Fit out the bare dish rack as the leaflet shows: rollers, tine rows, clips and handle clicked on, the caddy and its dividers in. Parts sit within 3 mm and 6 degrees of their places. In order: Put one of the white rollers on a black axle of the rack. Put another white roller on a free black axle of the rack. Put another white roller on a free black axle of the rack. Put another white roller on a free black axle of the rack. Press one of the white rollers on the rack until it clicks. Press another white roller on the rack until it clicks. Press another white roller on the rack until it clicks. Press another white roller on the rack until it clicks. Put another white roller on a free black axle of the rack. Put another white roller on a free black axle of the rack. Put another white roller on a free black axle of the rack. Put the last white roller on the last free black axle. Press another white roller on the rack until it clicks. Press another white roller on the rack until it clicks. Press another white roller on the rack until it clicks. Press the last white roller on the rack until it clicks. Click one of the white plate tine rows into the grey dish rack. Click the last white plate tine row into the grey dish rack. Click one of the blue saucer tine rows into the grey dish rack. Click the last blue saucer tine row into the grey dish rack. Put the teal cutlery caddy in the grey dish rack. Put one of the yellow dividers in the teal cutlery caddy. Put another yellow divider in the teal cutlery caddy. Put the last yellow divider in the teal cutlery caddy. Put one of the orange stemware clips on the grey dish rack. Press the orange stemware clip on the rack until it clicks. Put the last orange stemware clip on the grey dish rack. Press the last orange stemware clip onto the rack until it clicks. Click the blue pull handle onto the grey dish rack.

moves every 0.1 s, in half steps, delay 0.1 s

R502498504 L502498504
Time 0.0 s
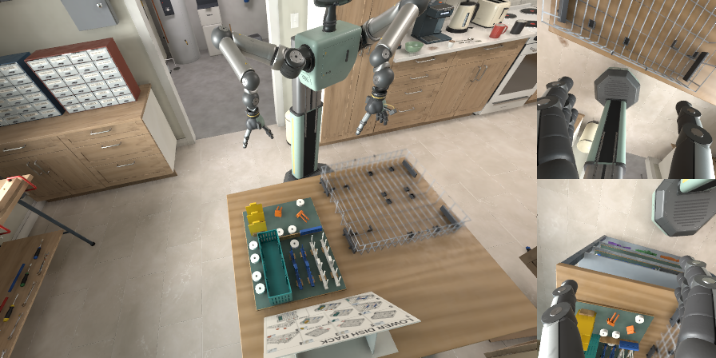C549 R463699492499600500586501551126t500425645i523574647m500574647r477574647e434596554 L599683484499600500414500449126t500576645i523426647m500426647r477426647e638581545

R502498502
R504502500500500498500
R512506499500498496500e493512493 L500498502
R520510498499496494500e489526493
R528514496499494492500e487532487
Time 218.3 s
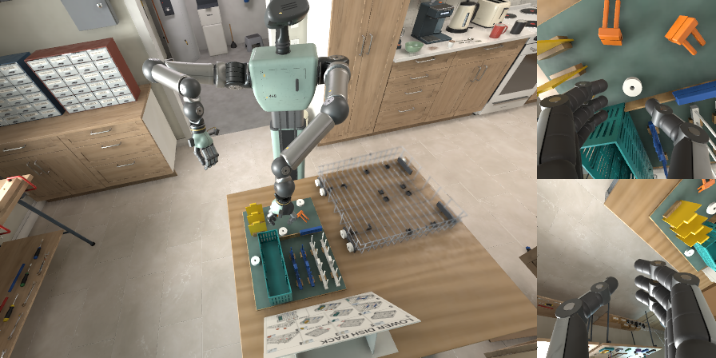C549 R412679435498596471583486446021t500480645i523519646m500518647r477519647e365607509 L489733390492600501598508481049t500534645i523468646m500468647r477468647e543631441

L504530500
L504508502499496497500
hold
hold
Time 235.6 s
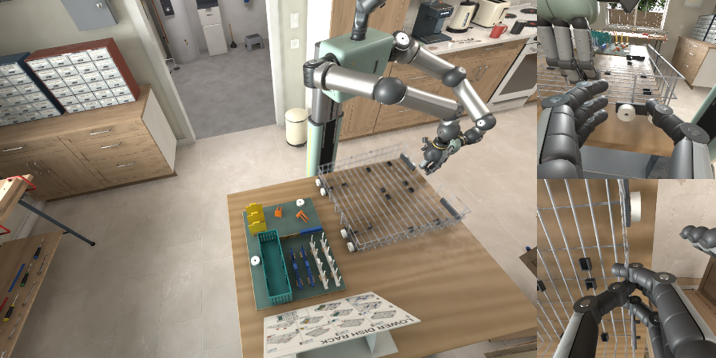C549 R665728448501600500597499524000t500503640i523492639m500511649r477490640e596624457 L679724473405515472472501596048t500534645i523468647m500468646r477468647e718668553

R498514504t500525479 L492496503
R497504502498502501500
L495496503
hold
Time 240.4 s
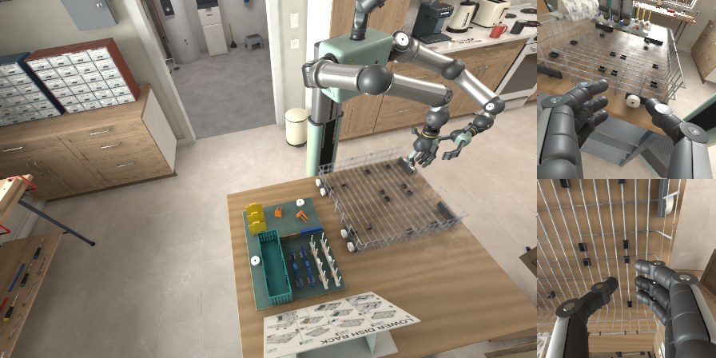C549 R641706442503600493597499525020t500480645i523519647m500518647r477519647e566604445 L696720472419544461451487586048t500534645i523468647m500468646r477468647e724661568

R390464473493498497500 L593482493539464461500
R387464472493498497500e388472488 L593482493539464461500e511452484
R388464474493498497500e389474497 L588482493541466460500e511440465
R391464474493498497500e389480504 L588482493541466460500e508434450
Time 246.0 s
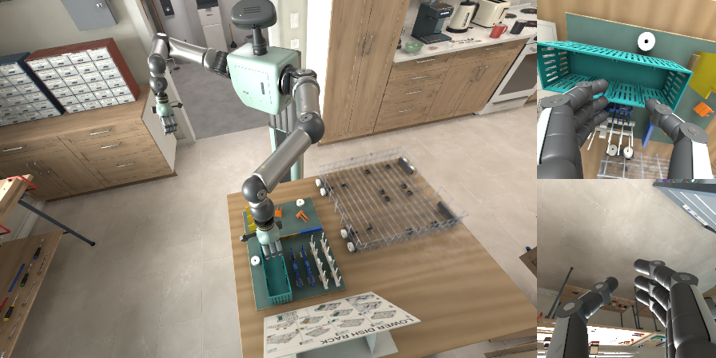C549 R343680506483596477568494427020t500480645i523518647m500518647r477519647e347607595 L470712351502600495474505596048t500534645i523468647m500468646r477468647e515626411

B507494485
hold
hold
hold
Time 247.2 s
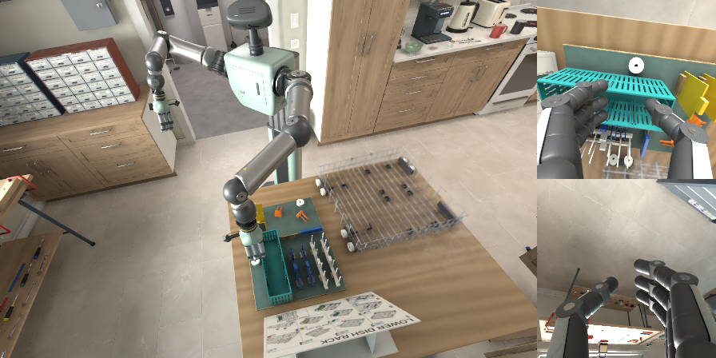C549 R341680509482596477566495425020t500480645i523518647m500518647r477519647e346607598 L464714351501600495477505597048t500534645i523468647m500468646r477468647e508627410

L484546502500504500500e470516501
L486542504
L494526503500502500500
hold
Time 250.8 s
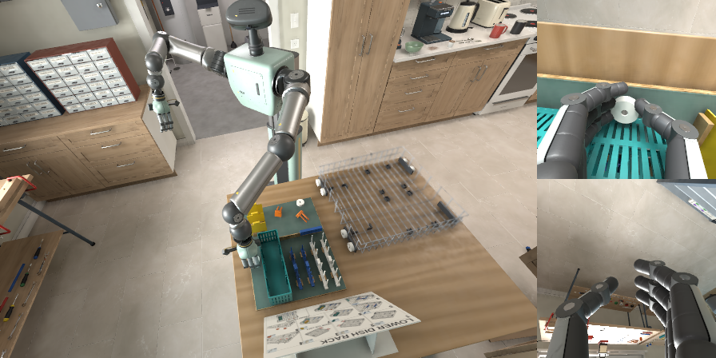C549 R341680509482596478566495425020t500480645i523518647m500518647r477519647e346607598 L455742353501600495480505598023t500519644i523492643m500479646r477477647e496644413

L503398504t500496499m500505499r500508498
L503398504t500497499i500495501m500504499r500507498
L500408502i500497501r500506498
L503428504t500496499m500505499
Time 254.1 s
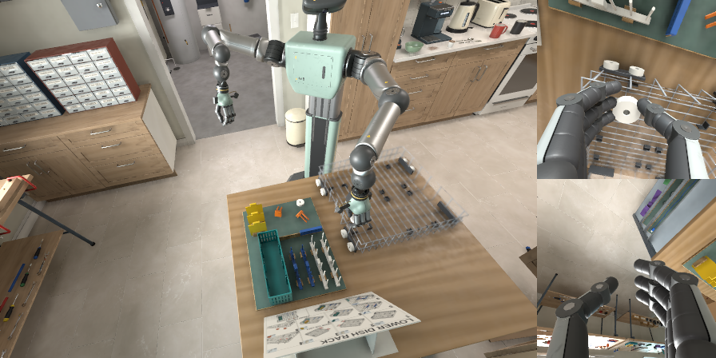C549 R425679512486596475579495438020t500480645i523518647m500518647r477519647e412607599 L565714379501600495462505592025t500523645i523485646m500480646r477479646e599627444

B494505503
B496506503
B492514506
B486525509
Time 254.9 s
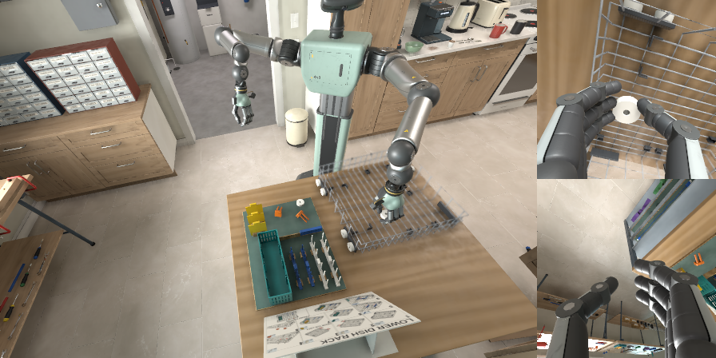C549 R454680505488596474582495443020t500480645i523518647m500518647r477519647e436607593 L602714381502600495456505590025t500523645i523485646m500480646r477479646e633627448

B469555521
B468556522
B468556522
B469554520
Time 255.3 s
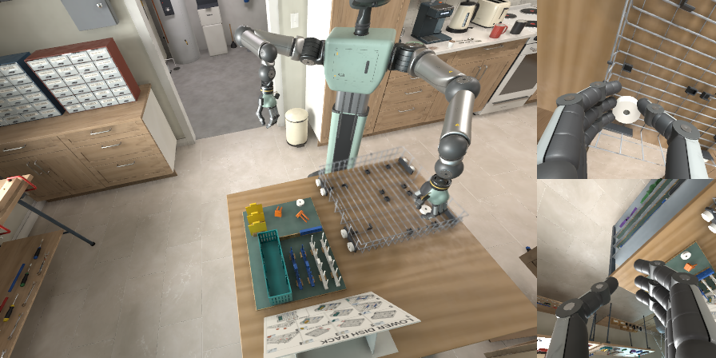C549 R485680500490596473586495449020t500480645i523518647m500518647r477519647e463607586 L641714385502600496451505587025t500523645i523485646m500480646r477479646e669627454

B471551519
B475544517
B479538515
B484529511
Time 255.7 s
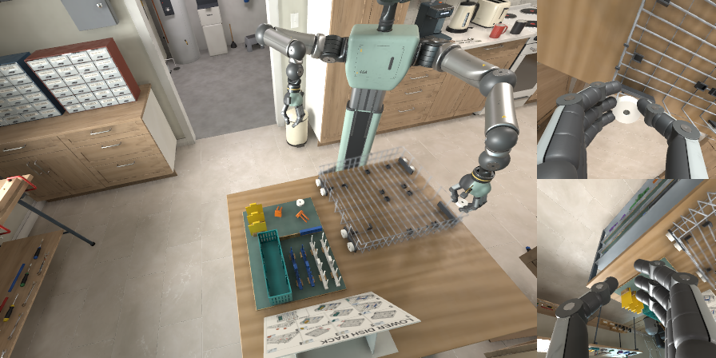C549 R511679497490596473588495453020t500480645i523518647m500518647r477519647e482607582 L672714390502600496446505584025t500523645i523485646m500480646r477479646e692627460

Lm500504499 B489520508
B495509504
hold
hold
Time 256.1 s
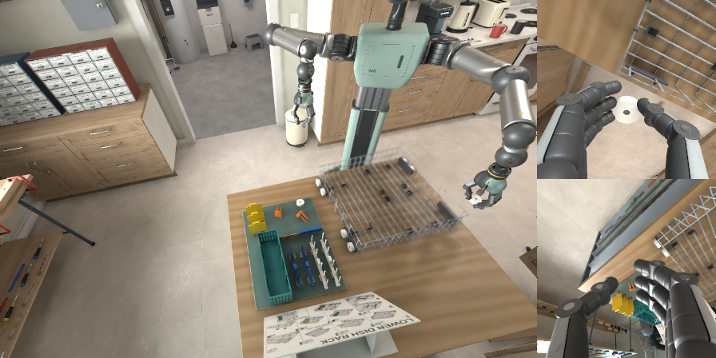C549 R520680496491596473589495455020t500480645i523518647m500518647r477519647e492607581 L683714392502600496445505583025t500523645i523485646m500480646r477479646e705627463

R526508496500496498500 L502502511494504509500 B500500500
R566514490500490498500 L512508519485510521500
R600518486500488498500 L525512526480514532500
R617522481501486496500e524466421 L524516530477518538500t500493498i500501500m500505498r500507498
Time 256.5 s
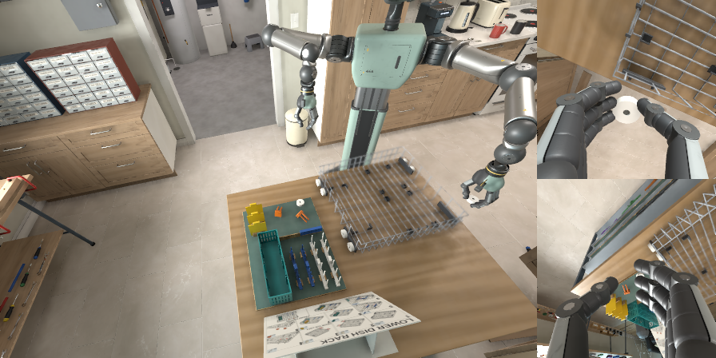C549 R531683493494596473591494460020t500480645i523518647m500518647r477519647e494604572 L683715395489599487450506586025t500523645i523485646m500480646r477479646e724629469

R615530479501482494500e530470412 L518516531472518541500t500491498m500506498r500508498
R612532476502482492500e535478408 L513516532472518543500i500501499
R612532476500484492500e542486403 L510514529474518541500
R612532478499484494500e547492402 L510512527475518539500t500492497
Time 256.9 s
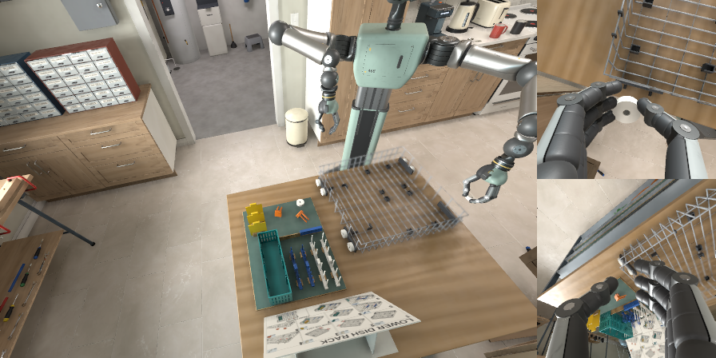C549 R557690488502596473595490471020t500480645i523518647m500518647r477519647e502598552 L686719401459587472459510591024t500522645i523486645m500480646r477479646e748636486

R614532477499482494500e555496402 L512514527474518541500t500493498m500505499r500506499
R616532475502482492500e561502403 L514516530472520543500t500494498i500499501m500504499r500505499
R616530477502482492500e566510406 L514516530472518541500r500507498
R616532477499482494500e569516411 L514514528475518539500
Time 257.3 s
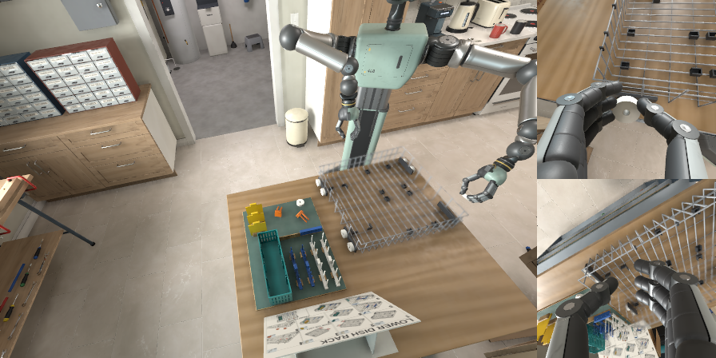C549 R583698483510597476598486484020t500480645i523518647m500518647r477519647e515598531 L689722406432564465468517593025t500522645i523485645m500480646r477479647e759641498

R614532477499484494500e572522418 L512516527473518539500t500495498i500499500r500507498
R612530476500484492500e578526425 L510518527472518543500r500506499
R614530475500482492500e583526431 L510516527472520543500t500495499r500506498
R612532476499482494500 L510514527473518539500t500493498r500507498
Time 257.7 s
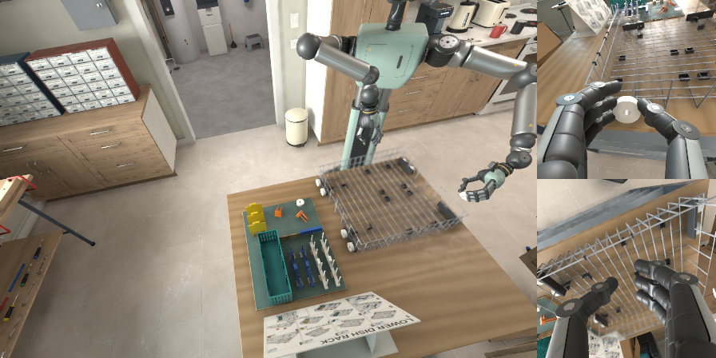C549 R609705477517596478598482497020t500480645i523518647m500518647r477519647e533602514 L691725411412534467475527593025t500523645i523484645m500480646r477479647e758650500

R612532476499482494500 L507514524478516534500t500492498i500501500
R616530477501482494500e589536450 L505512524482512527500
R612530478501484494500e594536458 L503506515488506516500
R615530479500484492500e594538464 Lm500505498
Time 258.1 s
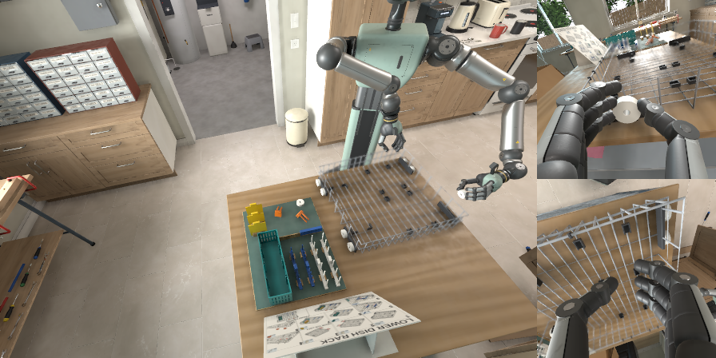C549 R635712471524595482597478509020t500480645i523518647m500518647r477519647e553610503 L693728415405513472478535591025t500523645i523485645m500480646r477479647e752665500

R614530477500482492500e593538472 Lt500494498i500499500m500504498r500506498
R608530477499484494500 L497498503t500496499m500503499r500505499
R592526482499486496500
R571518485499490496500
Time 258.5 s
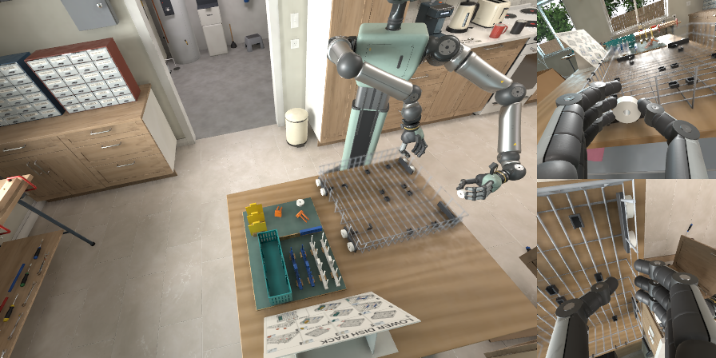C549 R659719466530594486594474521020t500480645i523518647m500518647r477519647e572618498 L693728415405512472477535591025t500523645i523484645m500480646r477479647e752665500

R536508494499494496500 Lt500494498r500506498
R510500500
L497496503500500500500
hold
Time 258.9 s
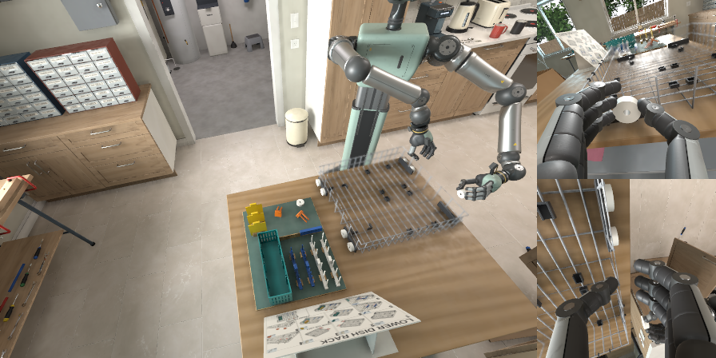C549 R664720465531594486593472523020t500480645i523518647m500518647r477519647e576620498 L693728415405512472477535591025t500523645i523484645m500480646r477479647e752665500

hold
Lm500504499
R498506502 Lt500494498
R494518501500502500500
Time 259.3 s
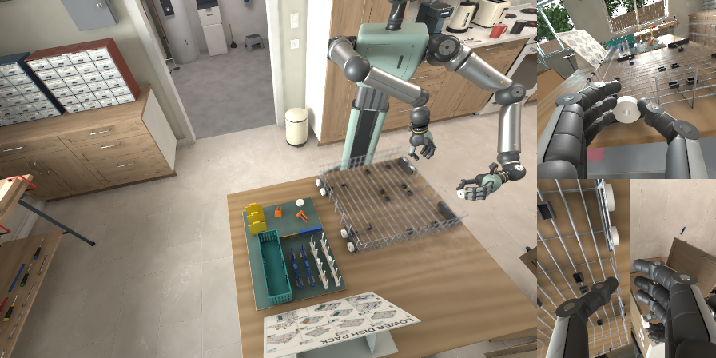C549 R664721465532594486593472523020t500480645i523518647m500518647r477519647e576620498 L693728415405512472477535591025t500523645i523484645m500480646r477479647e752666500

R492528498
R496530501498502500500
R498532502e511520498 Lt500493498i500501500r500507498
R497532503e513518499
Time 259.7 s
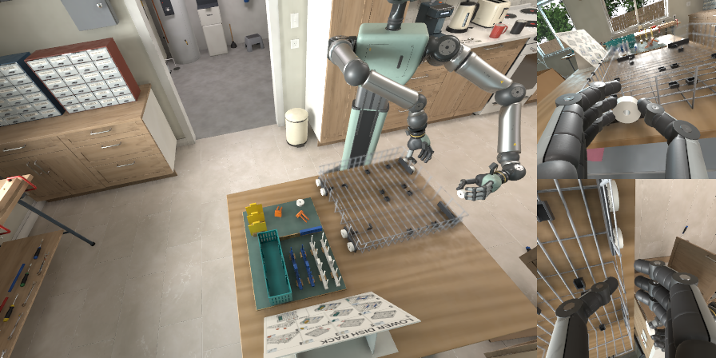C549 R663727464531594485594472522020t500480645i523518647m500518647r477519647e577625497 L693728415405512472477535591025t500523645i523484645m500480646r477479647e752666500

R499524504
hold
hold
hold
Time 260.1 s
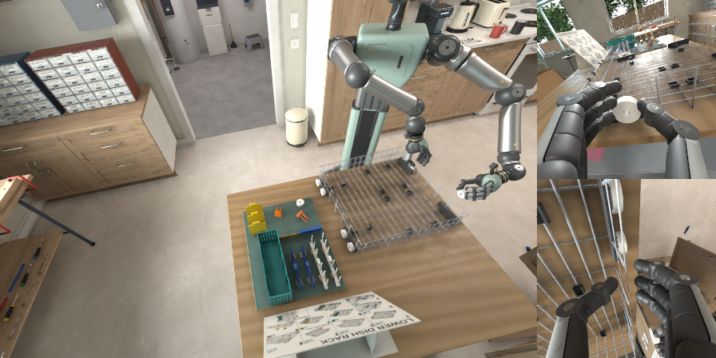C549 R663731465531594485594472522020t500480645i523518647m500518647r477519647e577627497 L693728415405512472477535591025t500523645i523485645m500480646r477479647e752666500

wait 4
R497496503t500504500i500496500m500497500r500496500
Rt500505500i500495500m500495500r500495500
Rt500505500i500495500m500495500r500495500
R498500502t500505500i500494500m500495500r500495500
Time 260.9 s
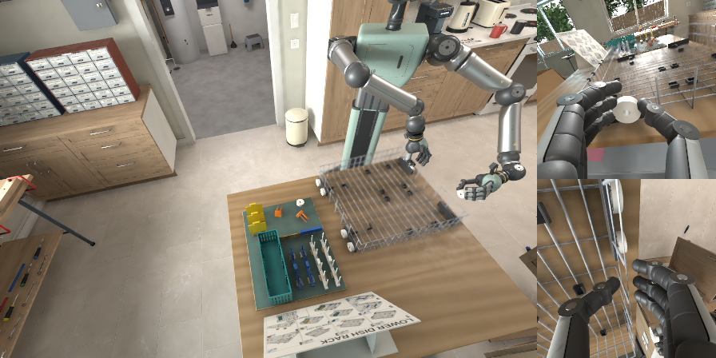C549 R663730465531594485594472522013t500484645i523514647m500514647r477515647e577626497 L693728415405512472477535591025t500523645i523485645m500480646r477479647e752666500

Rt500505500i500495500m500495500r500495500
Rt500505500i500494500m500495500r500495500
R499498504t500505500i500494500m500495500r500495500
Rt500505500i500494500m500495500r500495500
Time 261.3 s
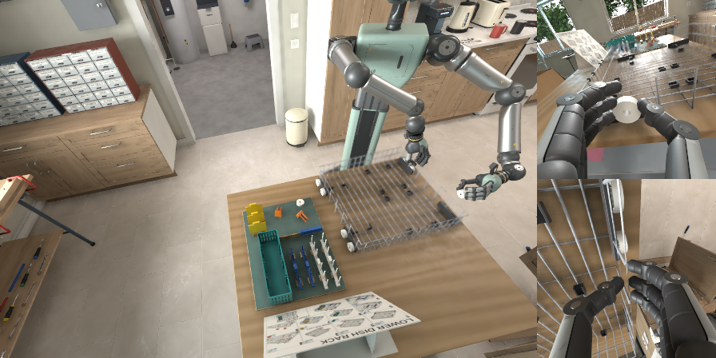C549 R663731464531594485594472522002t500489645i523508647m500509647r477510647e577627497 L693728415405512472477535591025t500523645i523485645m500480646r477479647e752666500

Rt500505500m500495500r500494500
Rt500508496i500496498m500496498r500495498
Rt500520488i500490494m500489494r500489494
Rt500515491i500493496m500492495r500492495
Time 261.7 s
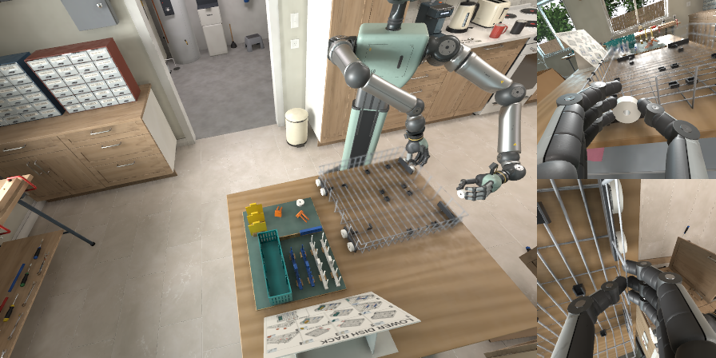C549 R663731465531594485594472522000t500493644i523503646m500507647r477506647e577627497 L693728415405512472477535591025t500523645i523485645m500480646r477479647e752666500

Rt500515491i500495497m500490495r500492495
R498494502t500525482i500491495m500482491r500486492
R496488501500500498500t500530477i500489493m500478489r500482490
R494478501501500496500r500482490
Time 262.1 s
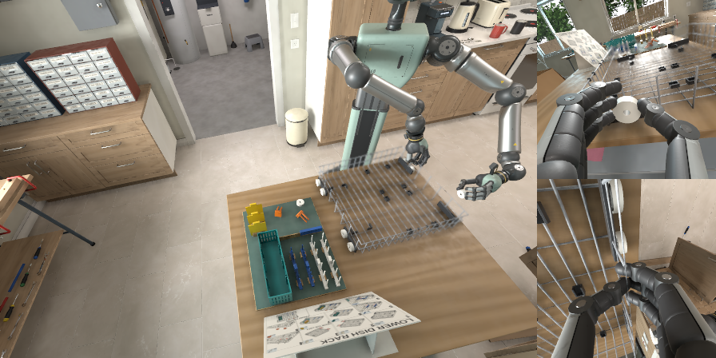C549 R663731465532594486593472522000t500498642i523494640m500509647r477503645e577627497 L693728415405512472477535591025t500523645i523485645m500480646r477479647e752666500

R490462500502500492500i500493497r500483491
R487452501500502490500i500497500m500476488r500486493
R484444500500502490500m500475488
R484442500503500488500t500526480i500498499
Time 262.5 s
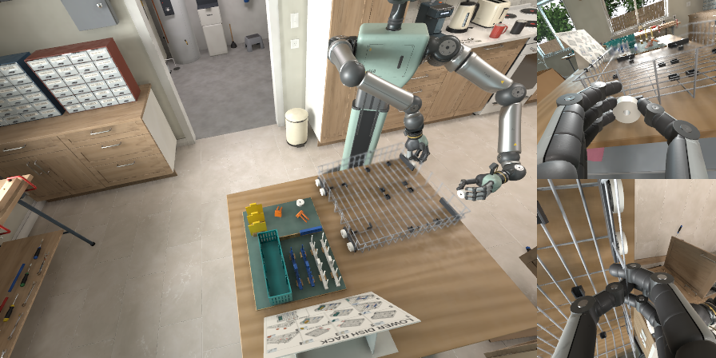C549 R661723464537592487592466522000t500500640i523489639m500510647r477499643e569623498 L693728415405512472477535591025t500523645i523485645m500480646r477479647e752666500

R484444500503500488500
R484450500502500490500e466482507 L495498503
R489468502e483486504 L484500498500502500500
R495484503500502498500e498494502 L473504494
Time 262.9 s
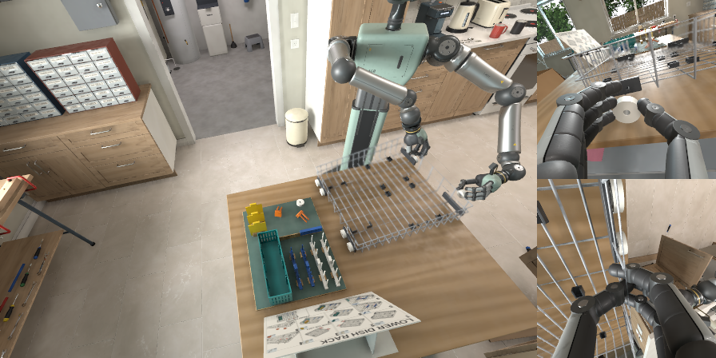C549 R658714464543589488589460522000t500501640i523489639m500510647r477498643e562620499 L691728414405512472478535591025t500523645i523485645m500480646r477479647e751666499

Rm500474487e506498499 L479502495
hold
L500496502
hold
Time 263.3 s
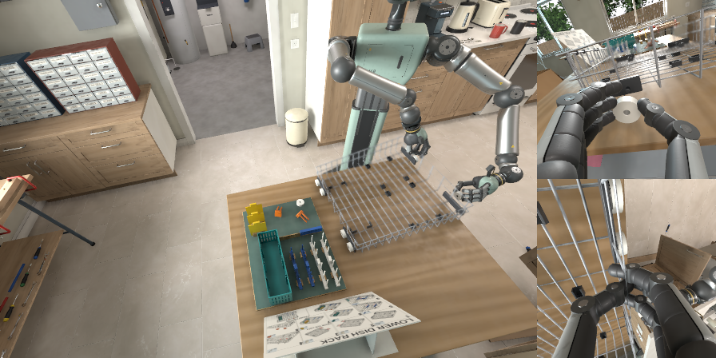C549 R658714464543589489589460521000t500501640i523488638m500510647r477498643e562619499 L689729413405512473478534591025t500523645i523485645m500480646r477479647e750667498

L497496503t500494498i500499500m500503499
hold
Ri500499500
hold
L497494503
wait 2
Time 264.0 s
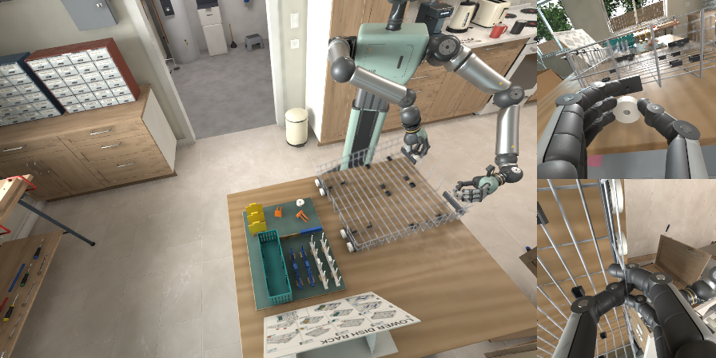C549 R658714464543589489589460521000t500501640i523488639m500510647r477497643e562620499 L689729413405512473478535591025t500523645i523484645m500480646r477479647e750666498

hold
L483488502501500496500
L469482503502500490500
L467486503t500492498i500501500m500504499r500508498
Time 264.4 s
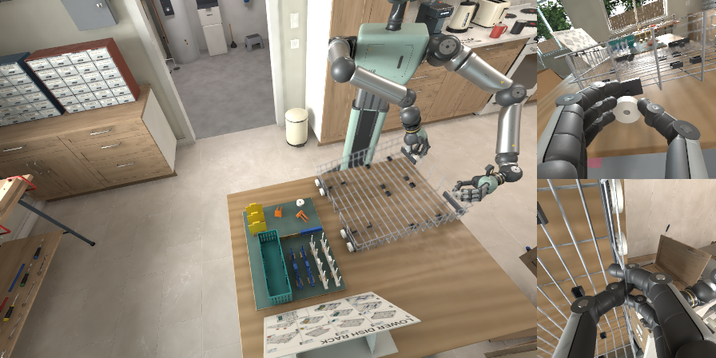C549 R658714464543589489589460521000t500501640i523488639m500510647r477497643e562620499 L685727413405515473479534592025t500523645i523484645m500480646r477479647e752662497

L473492502501498494500
L475498501t500493498r500507498
L480498498
L480500499
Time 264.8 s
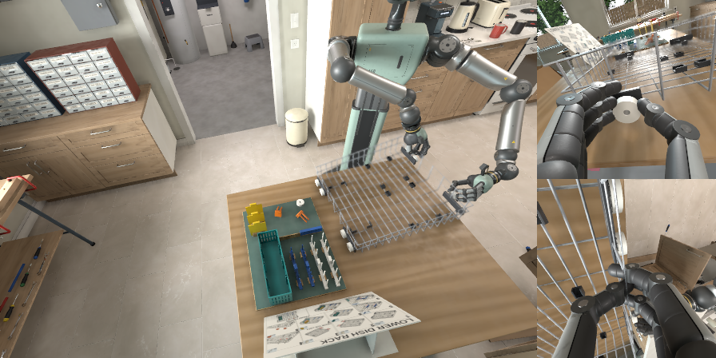C549 R658714464543589489589460521000t500501640i523488639m500510647r477497643e562620499 L680727412406517472479534592025t500523645i523485645m500480646r477479647e752660496

L482500500t500494499
L487498501i500499500
Lm500503499
Ri500499499
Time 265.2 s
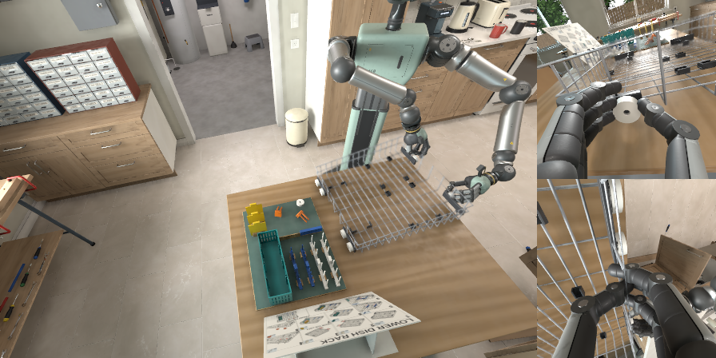C549 R658714464543589489589459521000t500501640i523488638m500510647r477497643e562620499 L678727412406517472479534592025t500523645i523484645m500480646r477479647e751660495

Lt500495498r500506498
Lt500496499m500502500r500504499
Lt500499500m500501500r500502500
L495496503t500501500m500499500r500499500
Li500499500
Lt500501500m500499500r500499500
Lt500501500i500498500m500499500r500499500
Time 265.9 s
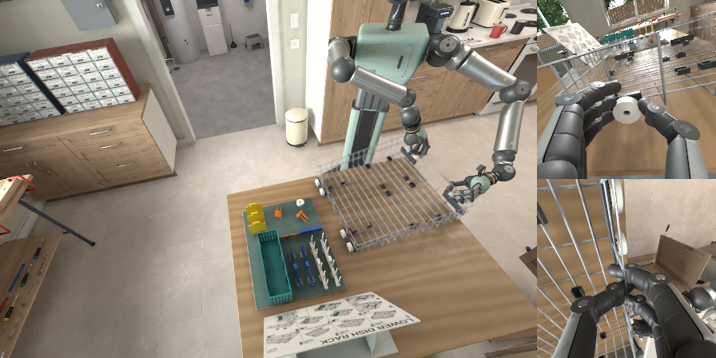C549 R658714464543589489589459521000t500501640i523488638m500510647r477497643e562620499 L678727412406517472479534592027t500524645i523484645m500479646r477478647e751660495

L499498504t500503500i500496500m500497500r500497500
Lt500506500i500490501m500493500r500493500
L503496505t500509500i500487501m500490501r500491500
L519492508i500489501
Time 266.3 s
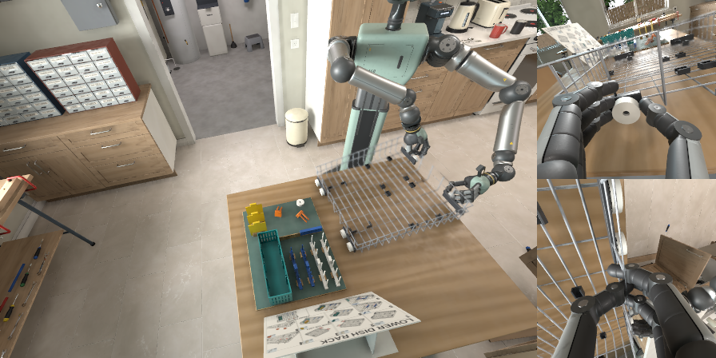C549 R658714464543589489589459521000t500501640i523488638m500510647r477497643e562620499 L678727412406517472479534592035t500528645i523477646m500475646r477473647e751660495

R499496504 L538490513m500495500
R505512505497502503500 L554490516
R511532507496502509500 L555488519i500498500
R515544507497500514500 L534490512
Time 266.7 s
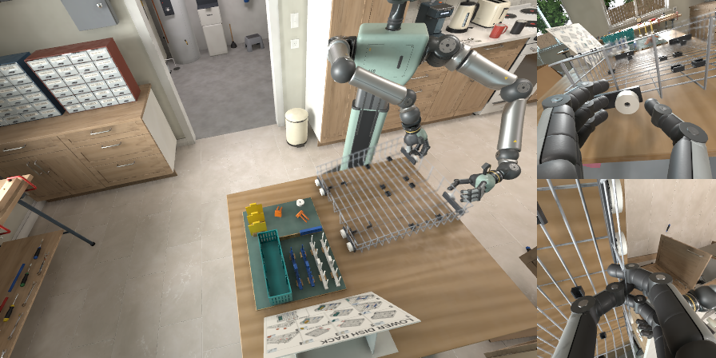C549 R659717464542590488590461521000t500501640i523488638m500510647r477497643e565621498 L687726414406518472479534592048t500533645i523469647m500468646r477468647e754659499

R515544505496500516500
R511536505497502512500e548514496
R507526506496502507500e537512498
R503518507497502505500e525508499 L497496505
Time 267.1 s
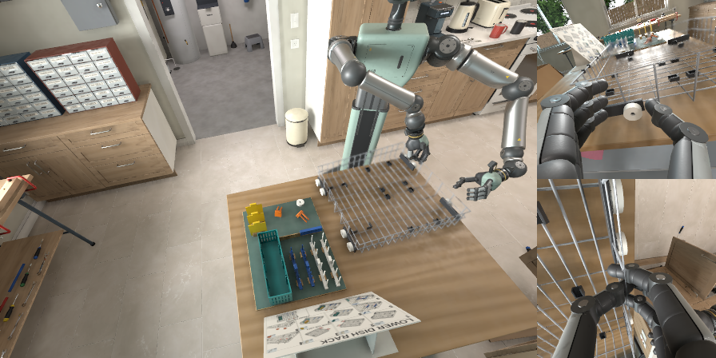C549 R662727464533593486593470522000t500501640i523488638m500510647r477497642e575625497 L690725414406517472479534592048t500534645i523468647m500468646r477468647e755659500

R501512506e518508500
R499504504 L499496504
hold
hold
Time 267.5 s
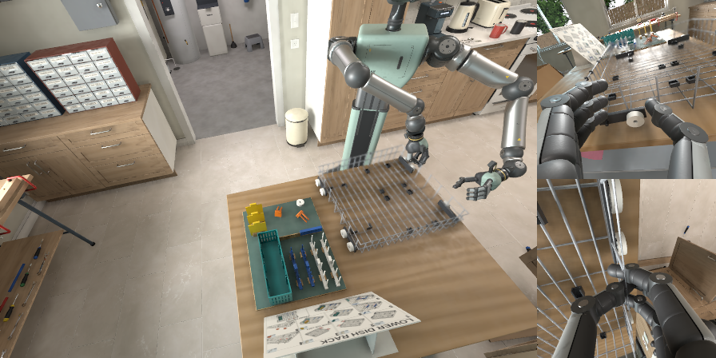C549 R663730464531594485594472522000t500501640i523488638m500510647r477497642e577626497 L690725415406517472479534592048t500534645i523468647m500468646r477468647e755659500

hold
R497498503500500500500t500520485m500480491r500492495
R497496503t500507496m500493498r500497499
R497494503t500499500i500501500m500499500r500501500
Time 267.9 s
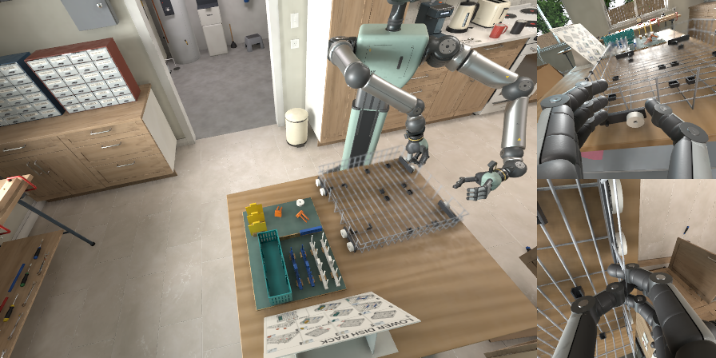C549 R663731465531594486593472522000t500501641i523488638m500511648r477497643e577627497 L690725415406517472479534592048t500534645i523468647m500468646r477468647e755659500

Rm500500499
Rt500500499i500501500m500500499
Ri500501500m500501500r500499499
Rt500499499i500502500m500503500r500500499
Rt500493500i500513502m500505499r500508499
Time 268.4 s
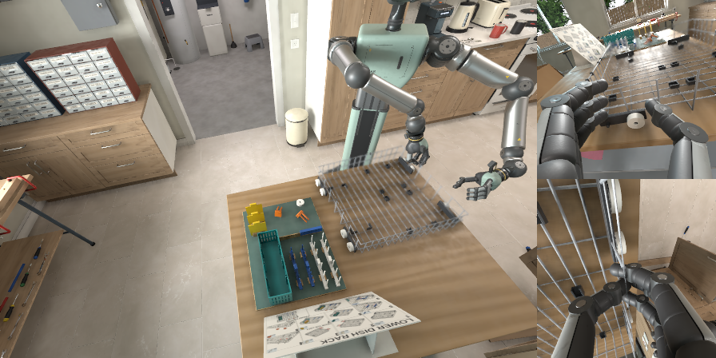C549 R663731465531594486594472522000t500497642i523491640m500513648r477501645e577627497 L690725415406517472479534592048t500534645i523468647m500468646r477468647e755659500

Rt500485501i500525504m500508499r500515500
Rt500482502i500529505r500518500
Rt500483502i500520504m500503500r500514501
Rt500494502i500507503r500505502
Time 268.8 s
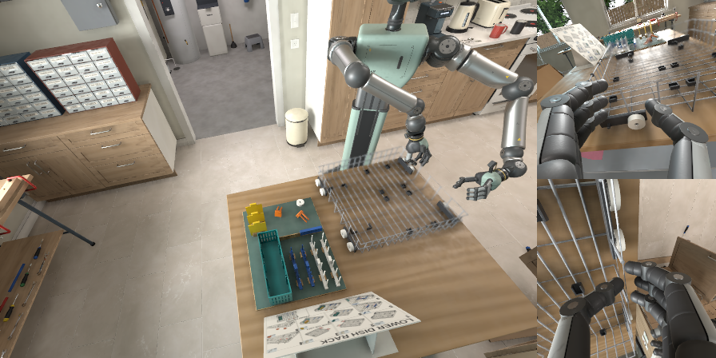C549 R663730464532594485594472522020t500482643i523516644m500520647r477517645e577626497 L690725415406517472479534592048t500534645i523468647m500468646r477468647e755659500

R499484504t500500501m500499500
R499466504i500498501r500498501
R497448503m500499500
R497438503
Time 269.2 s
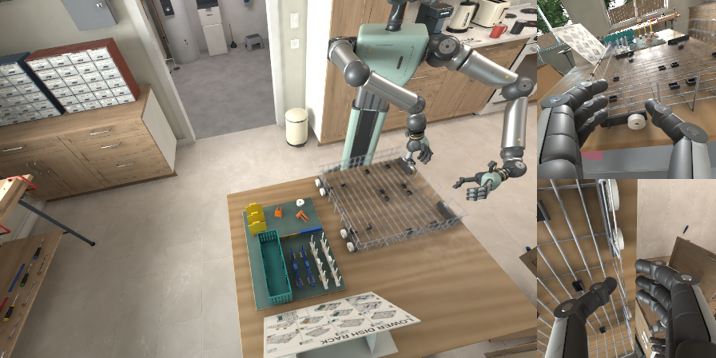C549 R663726465531594485594472522022t500479645i523519646m500519647r477519646e576622498 L690725414406517472479534592048t500534645i523468647m500468646r477468647e755659500

R497440503r500499500
R500450502e503466505
R500470502
R499490504
